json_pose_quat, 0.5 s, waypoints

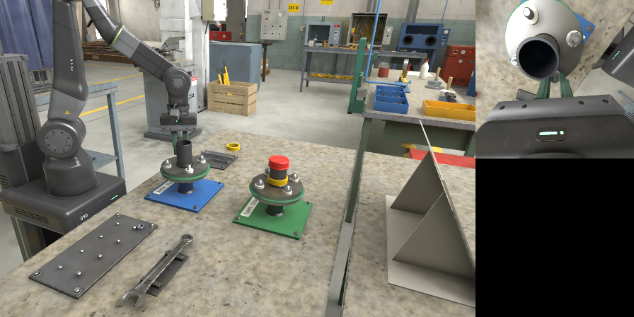R 375 166 126, 0 0 -100, -86 -51 0, 18. Base. Camera 910 -653 523, -35 85 -40, 92 39 3
{"arm": {"position": [0.375, 0.166, 0.126], "rotation": [0.001, 0.868, -0.496, 0.002], "gripper": 0.018}, "base": [0.000, 0.000, 0.000]}

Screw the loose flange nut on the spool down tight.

{"arm": {"rotation": [0.002, 0.521, -0.854, 0.001], "gripper": 0.000}}
